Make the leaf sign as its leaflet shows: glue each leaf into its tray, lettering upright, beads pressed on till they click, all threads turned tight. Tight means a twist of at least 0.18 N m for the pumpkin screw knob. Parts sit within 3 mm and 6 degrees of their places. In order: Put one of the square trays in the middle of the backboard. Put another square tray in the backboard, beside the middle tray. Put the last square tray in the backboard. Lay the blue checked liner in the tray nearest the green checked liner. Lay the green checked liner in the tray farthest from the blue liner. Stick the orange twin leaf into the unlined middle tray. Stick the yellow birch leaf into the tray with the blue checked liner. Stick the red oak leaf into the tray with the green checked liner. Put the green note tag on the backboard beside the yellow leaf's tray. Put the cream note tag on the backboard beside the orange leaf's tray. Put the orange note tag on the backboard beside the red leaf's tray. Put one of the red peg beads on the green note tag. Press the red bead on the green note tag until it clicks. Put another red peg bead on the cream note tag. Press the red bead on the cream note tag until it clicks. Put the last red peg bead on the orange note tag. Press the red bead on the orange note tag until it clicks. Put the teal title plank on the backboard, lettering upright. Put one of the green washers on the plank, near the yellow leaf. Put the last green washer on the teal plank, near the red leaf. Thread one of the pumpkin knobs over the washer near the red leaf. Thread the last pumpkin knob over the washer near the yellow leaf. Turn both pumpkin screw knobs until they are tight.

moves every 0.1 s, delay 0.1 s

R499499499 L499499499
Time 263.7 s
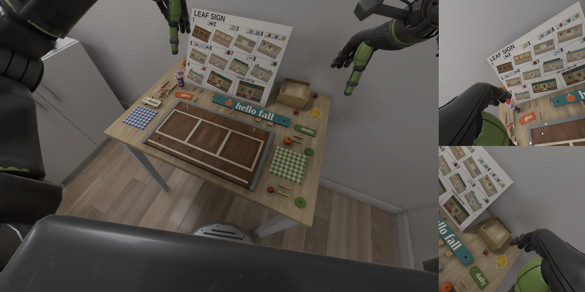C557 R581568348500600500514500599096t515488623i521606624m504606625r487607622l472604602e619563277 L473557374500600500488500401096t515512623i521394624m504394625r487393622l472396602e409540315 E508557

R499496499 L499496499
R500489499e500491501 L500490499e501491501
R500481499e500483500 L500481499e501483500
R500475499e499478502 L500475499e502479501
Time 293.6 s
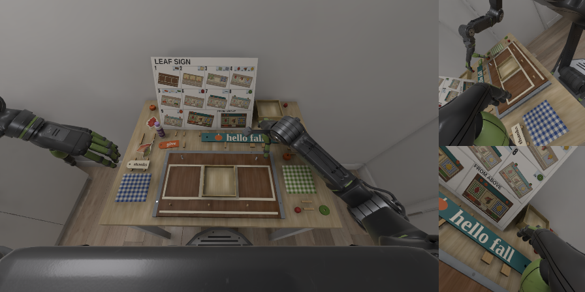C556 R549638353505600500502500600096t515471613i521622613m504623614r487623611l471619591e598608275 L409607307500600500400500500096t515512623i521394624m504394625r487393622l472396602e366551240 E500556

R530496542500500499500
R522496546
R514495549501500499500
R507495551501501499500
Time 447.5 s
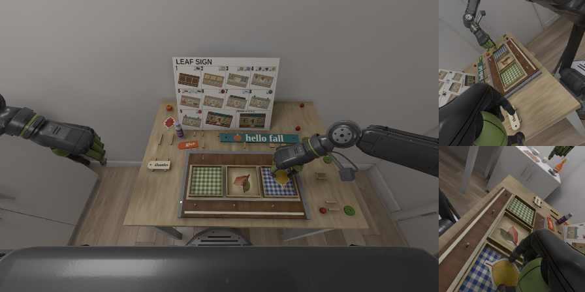C556 R553635309501600494400501503026t515515624i515567625m507545564r490543556l478541552e628564267 L412605307500600500400500500019t515477624i515430625m506456575r490460566l479461560e366548240 E500556

R500518499
R500510498
hold
hold
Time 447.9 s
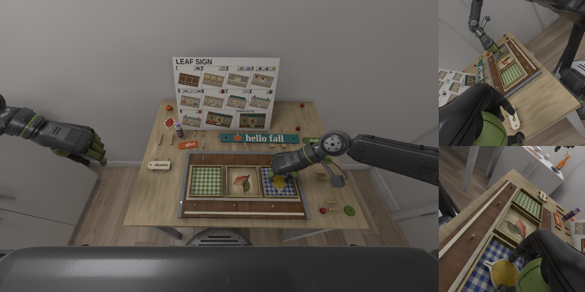C556 R553642309501600494400502503026t515515624i515567625m507545564r490543556l478541552e627566268 L412605307500600500400500500019t515477624i515430625m506456575r490460566l479461560e366548240 E500556

hold
R502501502498499501500
R502504503496498502500
R501504502
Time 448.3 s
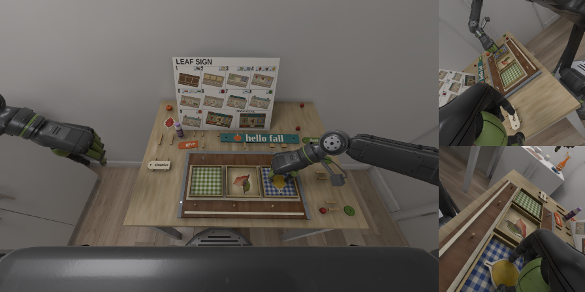C556 R553643310500600491400500501026t515515624i515567625m507545564r490543556l478541552e627567270 L412605307500600500400500500019t515477624i515430625m506456575r490460566l479461560e366548240 E500556

R500503500499499500500
hold
hold
R501499499
hold
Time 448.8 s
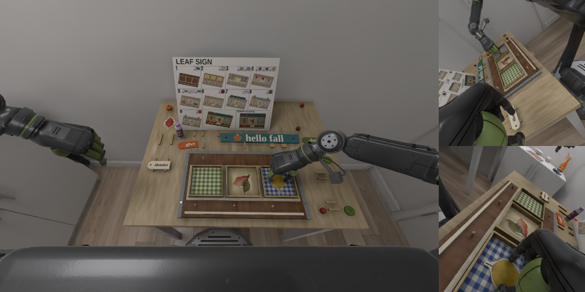C556 R553644310500599490400500500026t515515624i515567625m507545564r490543556l478541552e626568270 L412605307500600500400500500019t515477624i515430625m506456575r490460566l479461560e366548240 E500556

hold
Rt501506500i501497499m500500502r500499502l500500501
Rt500504500i500504500m500499507r501497504l501498503
Rt500502500i500509500m500498508r500499505l500499504
Ri500509500r500499504l500499503
Rt500499500m500500504l500500502
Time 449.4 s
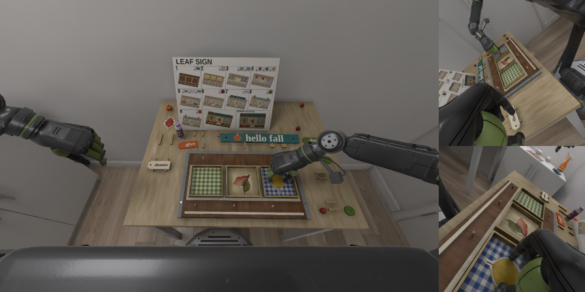C556 R553644310500600490400500500026t515517624i515574625m507543571r490541561l478540555e626568270 L412605307500600500400500500019t515477624i515430625m506456575r490460566l479461560e366548240 E500556

Ri500502500r500500502l500500502
Rr500500502
Rr500500502l501500502
Rr500500502
Rr500500502
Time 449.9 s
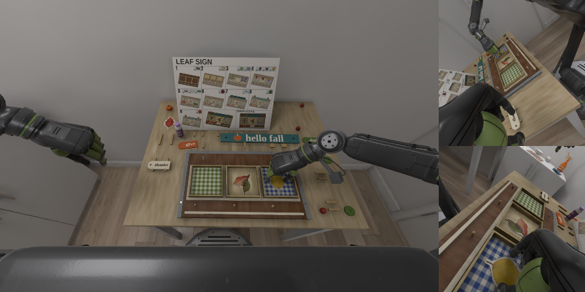C556 R553644310500600490400500500029t515516624i515578625m507543574r490541565l479539559e626568270 L412605307500600500400500500019t515477624i515430625m506456575r490460566l479461560e366548240 E500556

R500497499l500500501
R500495499
R501495499
hold
hold
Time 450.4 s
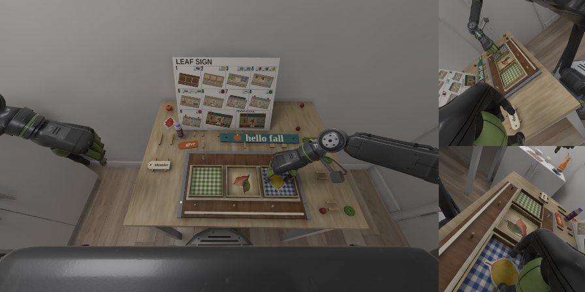C556 R553643310500600490400500500029t515516624i515578625m507543574r490540566l478539559e626567270 L412605307500600500400500500019t515477624i515430625m506456575r490460566l479461560e366548240 E500556

hold
R501500498505500502500t500496500i500503500
R502501497510501503500
R502503497508501502500t500497500
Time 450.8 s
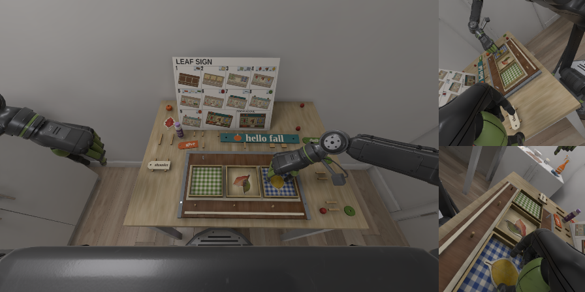C556 R553643310498600497400498501033t515514624i515580625m507543574r490540566l478539559e628567266 L412605307500600500400500500019t515477624i515430625m506456575r490460566l479461560e366548240 E500556

R501505498
R501504500
hold
hold
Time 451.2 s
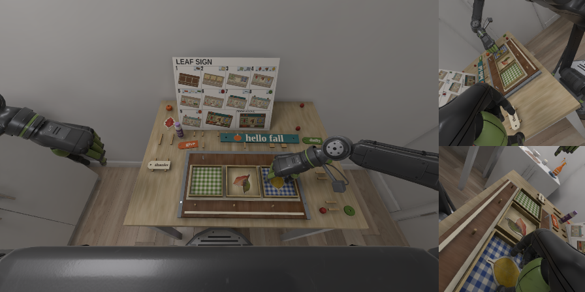C556 R554644310498600500400498501034t516513624i515580625m507543574r490540566l478539559e628567266 L412605307500600500400500500019t515477624i515430625m506456575r490460566l479461560e366548240 E500556

hold
Rt499506500i500495500
hold
R500501499i500495500
Rt500505500i500495500
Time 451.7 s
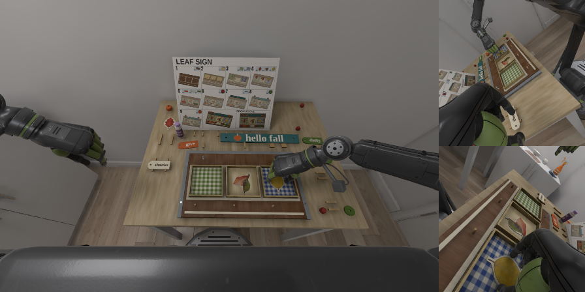C556 R554644310498600500400498501029t515515624i515576625m507543574r490540566l478539559e628567266 L412605307500600500400500500019t515477624i515430625m506456575r490460566l479461560e366548240 E500556

Ri500495500
Rt500505500i500495500
Rt500501500i500499500
Rt500506499i501495499m500500499r500500499l500500499
Rt500509499i501491498m500500497r500500497l501500497
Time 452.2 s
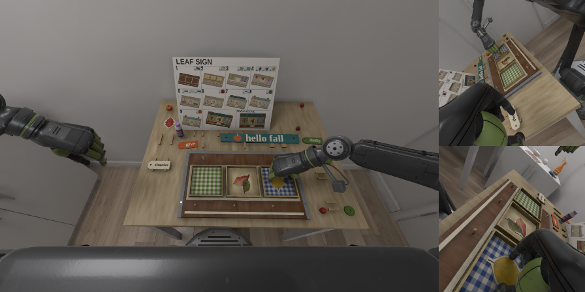C556 R554644310498600500400498501027t515516624i515572625m507543574r490540566l478539559e628567266 L412605307500600500400500500019t515477624i515430625m506456575r490460566l479461560e366548240 E500556

hold
Rm500500497r500500497l501501497
R502502499m500500497r500500497
R503502499m500500497l500500498
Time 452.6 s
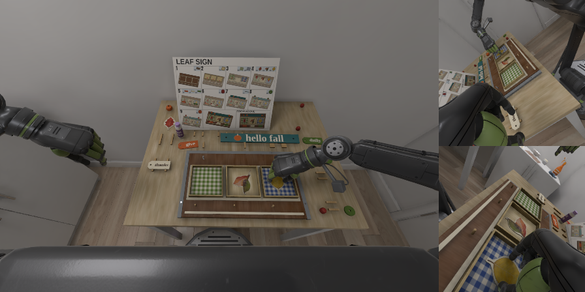C556 R554644310498600500400498501024t515519624i515572625m507543569r490540562l479540555e628567266 L412605307500600500400500500019t515477624i515430625m506456575r490460566l479461560e366548240 E500556

R503502499500501500500m500500497r500500497l500500498
R503502499
Rm500500497r500501497l500501498
hold
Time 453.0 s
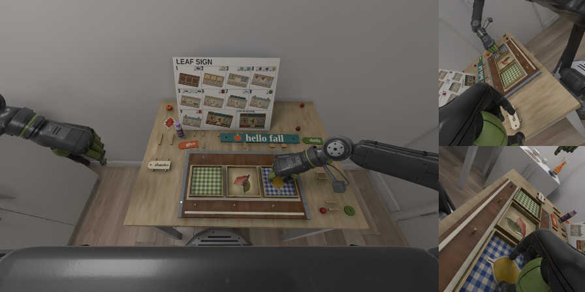C556 R554644310498600500400498502024t515519624i515572625m507543566r490541559l479541553e629567266 L412605307500600500400500500019t515477624i515430625m506456575r490460566l479461560e366548240 E500556

hold
Rt501505500i501493499
Rt501502500i501498500m500500503r500500502l501499502
Rt500498500i500503500m500500506r500499506l501498504
R502502499t500497500i500505500m500500506l500499506
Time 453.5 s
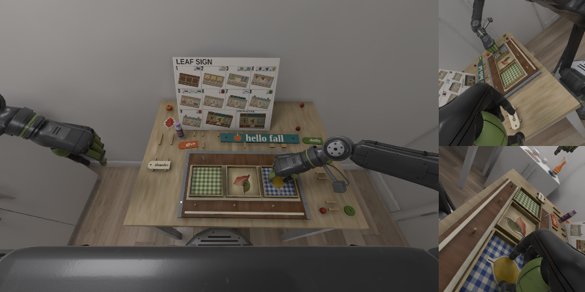C556 R554644310498600501400498502023t515520624i515573625m507543568r490541560l479540554e628567266 L412605307500600500400500500019t515477624i515430625m506456575r490460566l479461560e366548240 E500556

Rt500496500m499500506l500499504
Rt500495501i500504500r500500502l500500503
Rt500495501i500501500r500500502
Rt500494501r500500502
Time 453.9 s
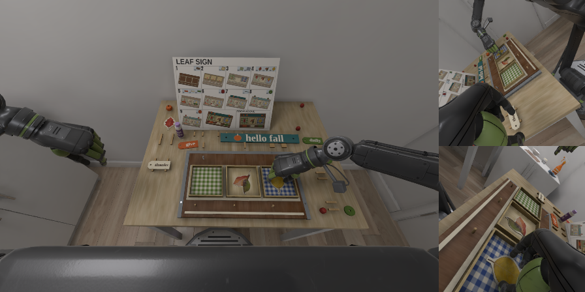C556 R554644310498600500400498502027t515519624i515578625m506543574r490540565l479539559e629567266 L412605307500600500400500500019t515477624i515430625m506456575r490460566l479461560e366548240 E500556

hold
Rt500494501
R502500499t500494501
R502496499t500493501
R502495499
R501496499t500500499
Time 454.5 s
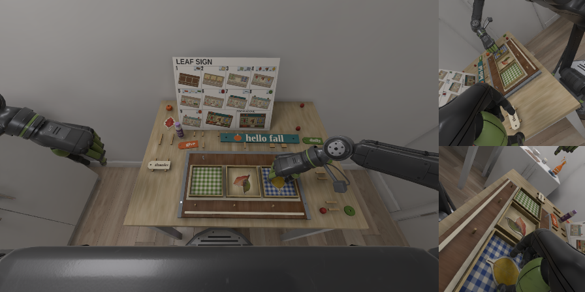C556 R554643310498600500400498502033t515513625i515578625m506543574r490540566l479539559e629566265 L412605307500600500400500500019t515477624i515430625m506456575r490460566l479461560e366548240 E500556

Rt500503499
Rt500504499
hold
Rt500511500i500489500
Rt500504500i500496500
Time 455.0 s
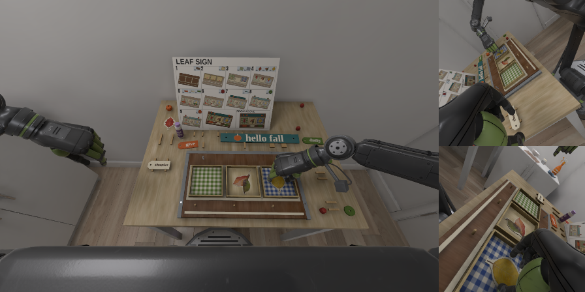C556 R554643310498600500400498502029t515516624i515577625m506543574r490540566l479539559e629566265 L412605307500600500400500500019t515477624i515430625m506456575r490460566l479461560e366548240 E500556

Rt501513498i501487498m500500498r500500498l500500498
Rt500503500i500496500m500501501r500500501l500499500
Rr500500501l500500501
Rt500501500i500498500m500500501l500500501
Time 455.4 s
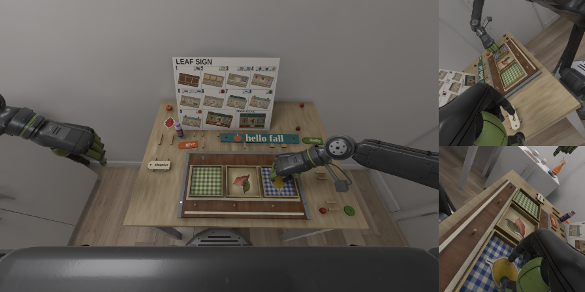C556 R554643310498600500400498502014t515526624i516567625m506543573r490540566l479539559e629566265 L412605307500600500400500500019t515477624i515430625m506456575r490460566l479461560e366548240 E500556

Rt501514497i502485496m500500498r500501498l500501498
Rt500503500i500496499m501500500r500500499l501500500
R500500499t500497501i499505501m500500501r500500501
R500502499t499493502l500500501
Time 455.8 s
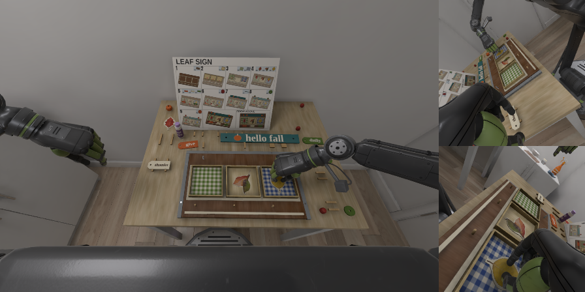C556 R554643310498600500400498502005t516532623i516560624m506543573r490540565l479539559e629566265 L412605307500600500400500500019t515477624i515430625m506456575r490460566l479461560e366548240 E500556

R500504500
R501503500
R501503499
hold
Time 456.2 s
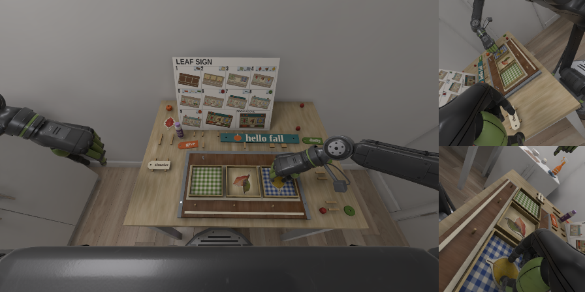C556 R554644310498600500400498502013t516527624i515567625m506543574r490540566l479539559e629566265 L412605307500600500400500500019t515477624i515430625m506456575r490460566l479461560e366548241 E500556

Rt499499500
hold
Rt499498500
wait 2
R501495499 L502505508t500511500i500489500
R503487499t499498501 L504512519
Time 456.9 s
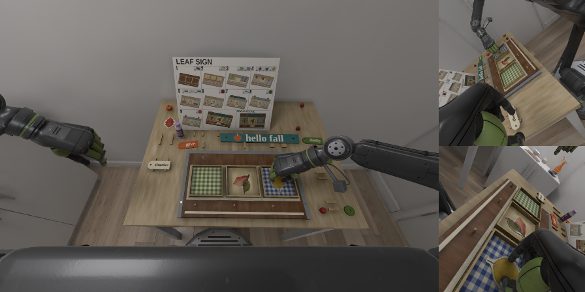C556 R554644310498600500400498502014t515527624i515567625m506543574r490540566l479539559e629566265 L412605307500600500400500500020t515477624i515429625m506456575r490460566l479461560e366550242 E500556

R510477499t500500501 L505518530500499500500
R519472497t500501500 L505523537i500498500
R527469496500500500500 L506526541500499500500
R533468496 L507527542
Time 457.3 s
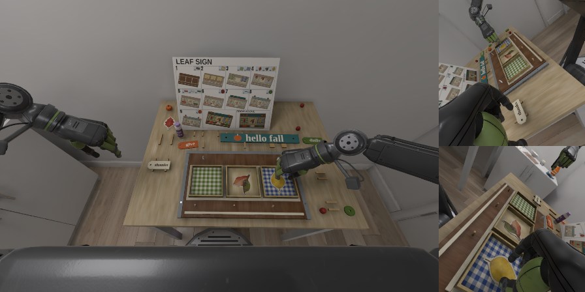C556 R560634309498600500400498502014t515526625i515567625m506543574r490540566l479539559e632560257 L414614321501600499400501499035t515487624i515419625m506456575r490460566l479461560e371571256 E500556

R536467495500499499500 L508527543501499500500
R536467495 L508527543
R536467495499500499500 L507528543
R535468496 L506528543501499500500
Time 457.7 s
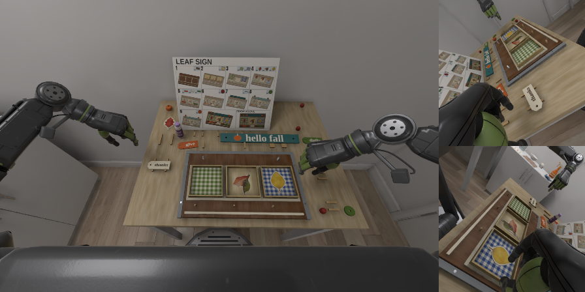C556 R575619308499600501400499501014t515526624i515567625m506543574r490540566l479539559e634554245 L417627341501600499400501498035t515488624i515419625m506456575r490460566l479461560e382583274 E500556

R532470496 L506526542
R528474496500500499500 L505525538
R521480496 L503522526
R514486497 L501518513
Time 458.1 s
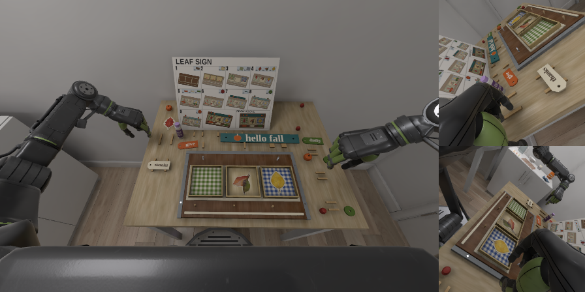C556 R589607306499600501400499502014t515526624i515567625m506543574r490540566l479539559e634551237 L419639358502600499400502497035t515488624i515419625m506456575r490460566l479461560e395587289 E500556

R507493498 L499510504501499501500
hold
hold
hold
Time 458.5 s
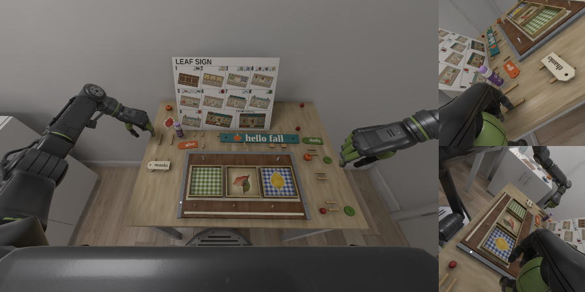C556 R592604305500600501400500501014t515526624i515567625m506543574r490540566l479539559e634550237 L419643360501600499400501496035t515488624i515419625m506456575r490460566l479461560e397587290 E500556

hold
hold
R498499499 L499499500
hold
L499499499
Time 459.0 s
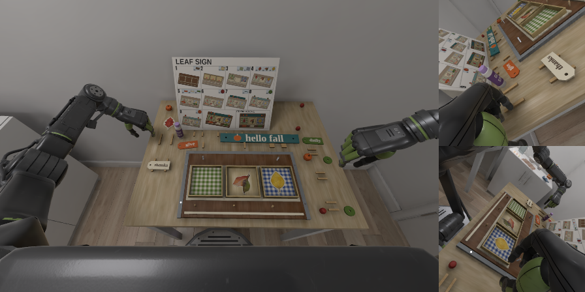C556 R591605306500600500400500502014t515526624i515567625m506543574r490540566l479539559e634550237 L419643360501600499400501496035t515488624i515419625m506456575r490460566l479461560e397587290 E500556

L499499499
hold
B501499500
B507495500
B519487500
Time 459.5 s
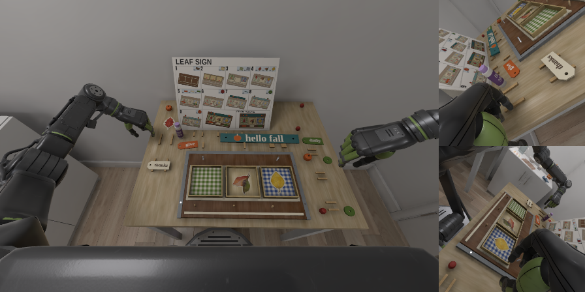C555 R591604306500600501400500502014t515526624i515567625m506543574r490540566l479539559e635551238 L419643361501600500400501496035t515488624i515419625m506456575r490460566l479461560e398587291 E500556

R502501502 B531478500
B539471500
B542469500
L502499501500500500500 B539472500
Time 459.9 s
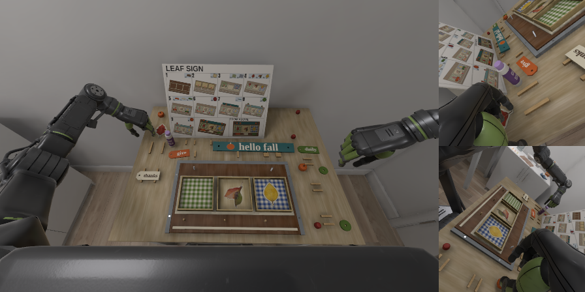C556 R592605306500600500400500502014t515526624i515567625m506543574r490540566l479539559e634551237 L420643361501600499400501496035t515488624i515419625m506456575r490460566l479461560e397587290 E500556

B531478500
L495498494 B519486500
hold
hold
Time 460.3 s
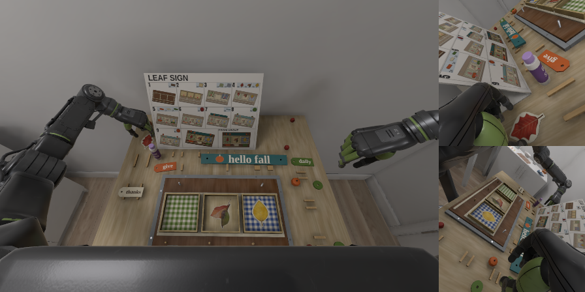C556 R590605304499600500400499501014t515526624i515567625m506543574r490540566l479539559e633550234 L418643359501600499400501496035t515488624i515419625m506456575r490460566l479461560e395587287 E500556

hold
hold
hold
hold
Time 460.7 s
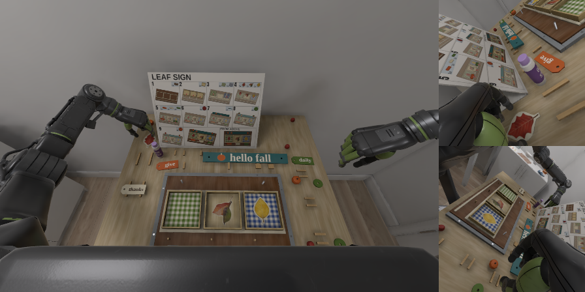C556 R591605306500600500400500501014t515526624i515567625m506543574r490540566l479539559e635551238 L419643361502600500400502496035t515488624i515419625m506456575r490460566l479461560e398587291 E500556

hold
hold
hold
hold
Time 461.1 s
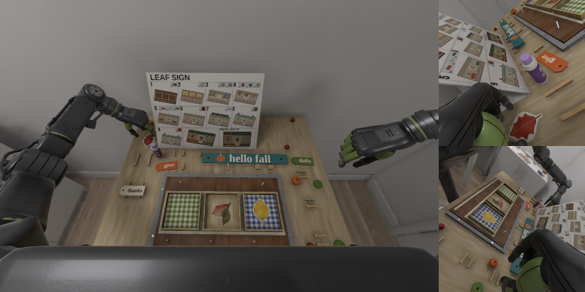C556 R591605305500600500400500502014t515526624i515567625m506543574r490540566l479539559e634550237 L419643360501600500400501496035t515488624i515419625m506456575r490460566l479461560e397587290 E500556

L501509499
L503517499
L502518498
L500513499
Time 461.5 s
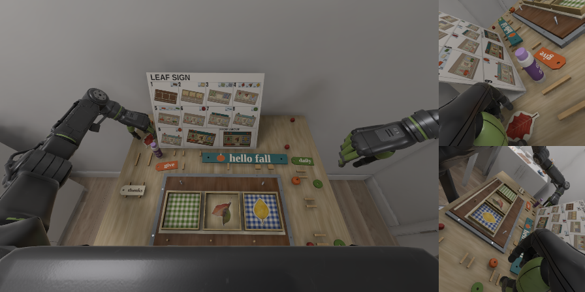C556 R591605306500600500400500502014t515526624i515567625m506543574r490540566l479539559e634550237 L420649360501600499400501496035t515488624i515419625m506456575r490460566l479461560e399589290 E500556

L500506499
hold
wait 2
L499500499t501494500i500505500
hold
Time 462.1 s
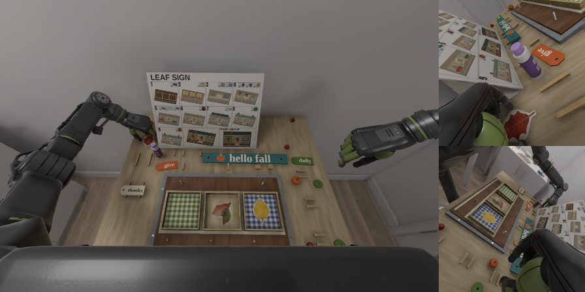C556 R591605306500600500400500502014t515526624i515567625m506543574r490540566l479539559e634550237 L420651360501600500400501496035t515488624i515419625m506456575r490460566l479461560e400590291 E500556

Lt500494500i500505500
Li500505500
Lt500496500i500505500
Lt500501500i500505500
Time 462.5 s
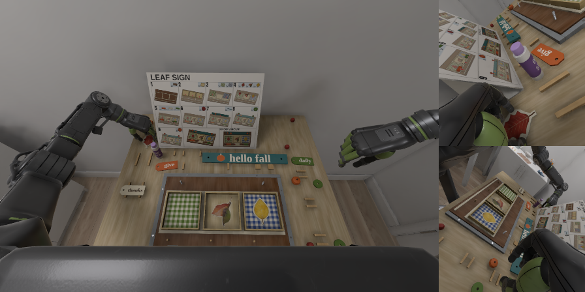C556 R591605306500600500400500502014t515526624i515567625m506543574r490540566l479539559e634551237 L420650360501600500400501496028t515484624i515425625m506456575r490460566l479461560e400590291 E500556

Li500505500
Li500505500
Li500506500
Lt500499500i500501499
Lt501494500i501505499m500500499r500500499l500500499
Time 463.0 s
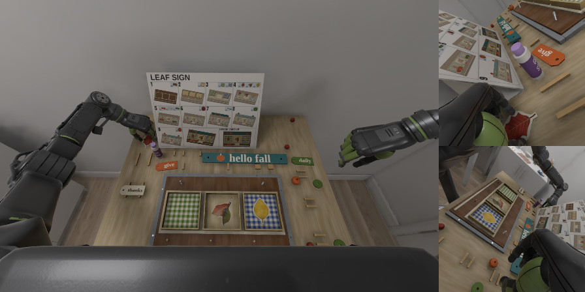C556 R591605306500600500400500502014t515526624i515567625m506543574r490540566l479539559e634551237 L420650360501600500400501496028t515486624i515430626m506456575r490460566l479461560e400590291 E500556

Lt501490499i501508498m500500497r500500497l501500497
hold
Lm500500497r500500497l501500497
Lm500500497r500500497
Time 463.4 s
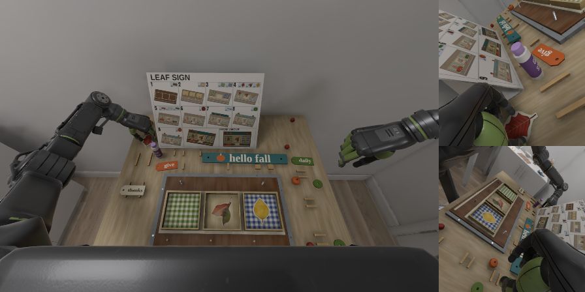C556 R591605306500600500400500501014t515526624i515567625m506543574r490540566l479539559e634551237 L420650360501600500400501496025t515483624i515430625m506456571r490460563l479461557e400590291 E500556

Lm500500497r500500497l500500498
Lm500500497r500500497l500500498
hold
Lm500500497r500499497l500499498
L499498499
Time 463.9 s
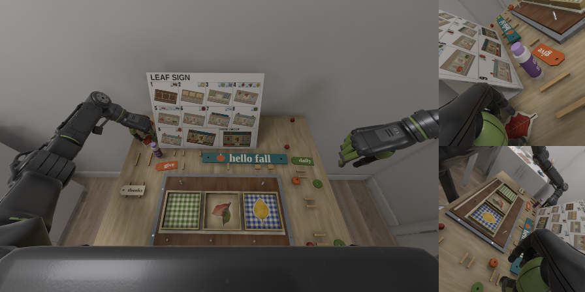C556 R591605306500600500400500502014t515526624i515567625m506543574r490540566l479539559e634551237 L420650360501600500400501496025t515483624i515430625m506456568r490460560l479461554e400590291 E500556

L499494499m500500497
L499485495m500499498r499499499l500499499
L500475487
L500468477500501500500
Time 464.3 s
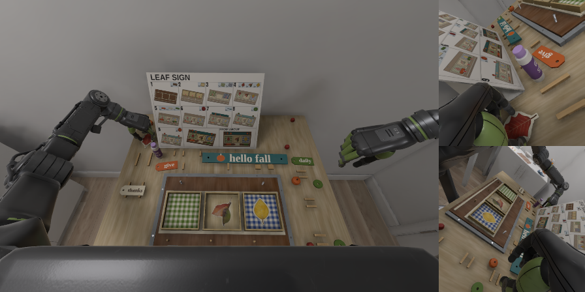C556 R591605305500600500400500502014t515526624i515567625m506543574r490540566l479539559e634550237 L420646359501600500400501496026t515484624i515431625m506455564r490459557l478459552e395589287 E500556

L499464469
L500462464
L502462464499501500500
L513467470e481486480
